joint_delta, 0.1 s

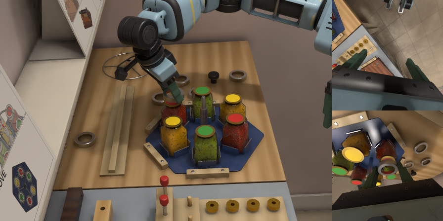R joints -31 111 57 80 108 -109 -162, 429 -533 120, -37 6 -93, -18 -98 1, 53. L joints 143 7 -85 88 -66 98 -96, 431 -32 252, 0 0 -100, 0 100 0, 110. Torso joints 390. Base. Camera 1119 285 805, -52 -64 -57, -74 66 -6

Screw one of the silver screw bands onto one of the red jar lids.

R496500499499500505499491 B500500500
